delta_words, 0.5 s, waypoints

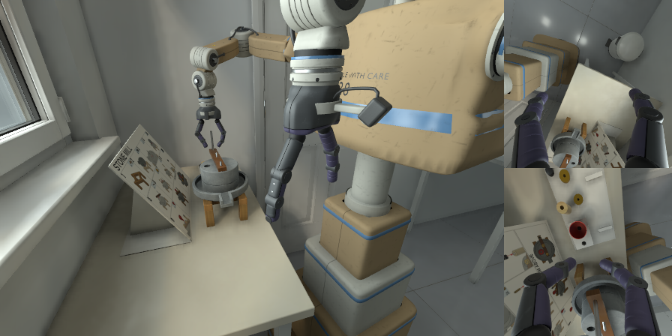R -167 287 864, 2 100 -2, 100 -2 -1, 36, tips 0 -27 146, 0 26 147. L 75 172 291, 0 100 0, -74 0 -68, 126, tips 0 73 146, 0 -72 147. Base. Camera 469, -1 42 91, 100 3 0

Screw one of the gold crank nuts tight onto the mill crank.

R left 28 down 109 away 111 tipaway 1 cw 15 tipleft 1 open 1t500500500i500500500 L right 0t500501500i500499500
